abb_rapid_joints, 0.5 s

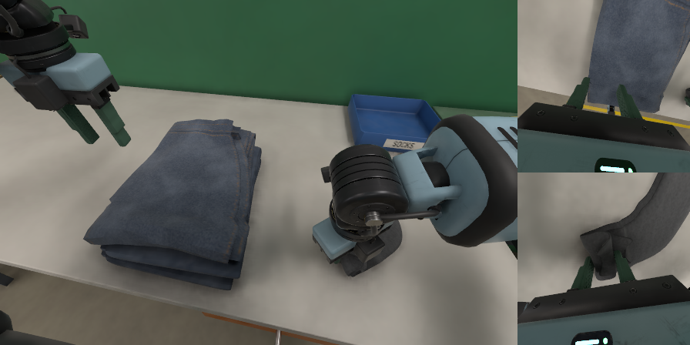R joints 134 27 -103 122 -92 89 59, 422 -115 842, 12 -19 -97, 55 -80 23, 37. L joints 137 61 -76 111 -76 108 55, 462 314 1019, 8 -2 -100, 3 -100 2, 50. Torso joints 321. Base. Head 10 45. Camera 221 14 1223, 70 12 -71, 17 -98 0
T_ROB_R: MoveAbsJ [134.0,27.1,-103.2,121.9,-92.1,89.4,59.3], vmax, fine, tool0;
T_ROB_R: g_MoveTo 37.3;
T_ROB_L: MoveAbsJ [136.8,61.3,-76.1,111.5,-76.4,107.9,54.7], vmax, fine, tool0;
T_ROB_L: g_MoveTo 49.6;
Set_torso [320.7];
Set_base [0.0,0.0,0.0];
Set_head [10.0,45.1];

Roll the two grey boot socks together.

T_ROB_R: MoveAbsJ [133.9,27.3,-103.2,121.9,-92.2,89.4,59.1], vmax, fine, tool0;
T_ROB_R: g_MoveTo 28.3;
Set_base [0.0,-0.2,0.0];
Set_head [9.9,45.1];
